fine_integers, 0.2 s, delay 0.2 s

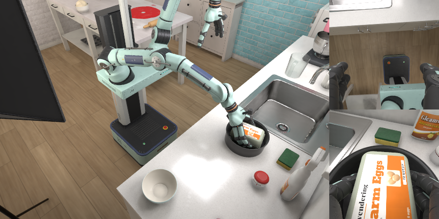R 960 -16 55, 65 15 -74, 23 -97 0, 94, tips 0 -62 177, 15 58 178, -15 51 178. L 500 200 347, 0 0 -100, 0 -100 0, 152, tips 0 92 177, 15 -91 178, -15 -91 178. Camera 1153 -779 911, -52 49 -70, 70 72 -2
96018,-1628,5483,-28381,-3301,-10874,9388,0,-6184,17656,1517,5829,17771,-1517,5080,17767,50026,19997,34747,31416,2,-2,15230,0,9204,17656,1517,-9062,17800,-1517,-9062,17800

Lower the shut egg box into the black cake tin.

96015,-1593,3678,-28375,-3304,-10895,7908,0,-4882,17656,1517,4830,17771,-1517,4081,17767,49981,19990,34772,31416,3,3,15230,0,9206,17655,1517,-9064,17799,-1517,-9064,17799
